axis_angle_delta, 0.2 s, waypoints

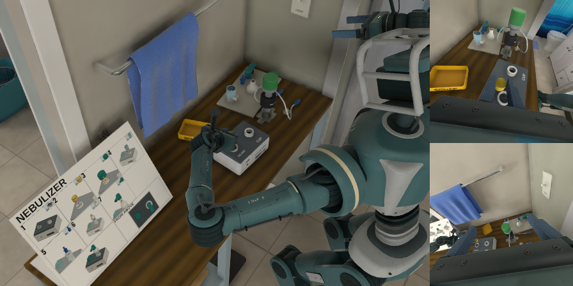R 382 -150 439, 85 37 -36, 35 -93 -13, 110. L 458 208 129, 35 -77 -53, -91 -42 0, 23. Base. Camera -343 854 1196, 55 -40 -74, -58 -81 1

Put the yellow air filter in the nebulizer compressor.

right position: 0.0 0.0 0.0
left position: -3.1 3.1 -0.5; rotation: -0.13 0.10 0.99 3.0; gripper: 2.0
base: 0.0 0.0 0.0
